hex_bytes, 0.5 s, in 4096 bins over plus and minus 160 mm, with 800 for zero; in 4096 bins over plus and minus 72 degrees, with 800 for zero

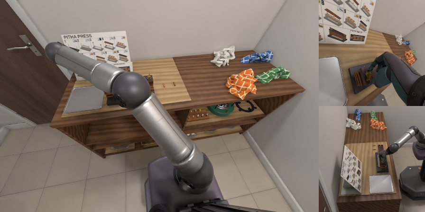R -313 429 514, 0 100 1, 60 -1 80, 8, tips 3 30 123, 19 61 125, 7 43 73, -10 41 65, -21 40 58. Base. Camera 600, 0 80 61, 100 0 0

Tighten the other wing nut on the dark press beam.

7DE7D96908017FE583BBD82E74F8017D98C47F48008008008018008117FC7F380C800800800
